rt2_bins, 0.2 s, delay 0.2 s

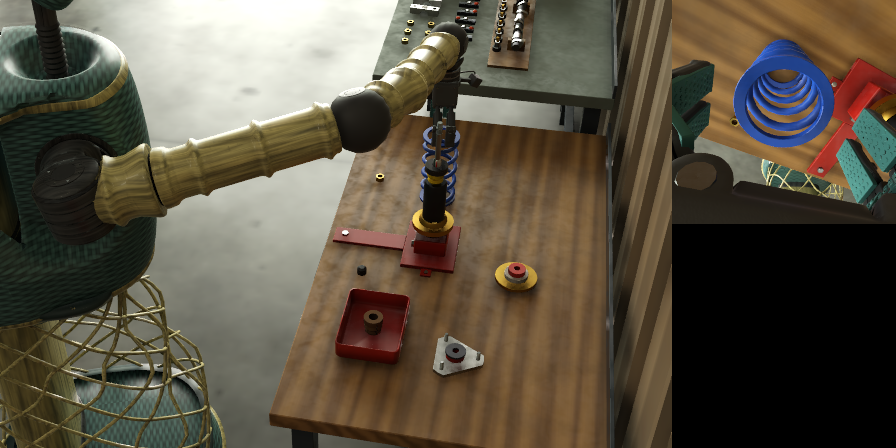R 856 187 192, 0 -1 -100, -22 -98 1, 112. Base. Camera 279 -1698 1490, 13 77 -63, 98 -17 0

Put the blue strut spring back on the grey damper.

0 128 129 123 128 128 128 0 128 128 128
